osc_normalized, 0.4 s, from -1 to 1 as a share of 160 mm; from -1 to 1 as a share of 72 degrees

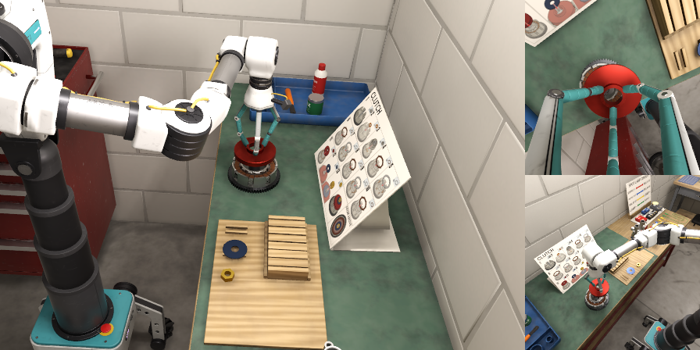R 541 198 139, 0 0 -100, -84 -54 0, 42, tips 0 -26 198, 24 15 199, -24 16 199. Base. Camera 531 -932 977, 2 77 -64, 100 2 7

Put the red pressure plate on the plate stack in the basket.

[0.010, 0.116, -0.062, 0.000, -0.001, 0.033, 0.69, 0.000, -0.006, 0.001, -0.006, -0.004, -0.007, 0.000, 0.000, 0.000, 0.000, 0.000, 0.000]
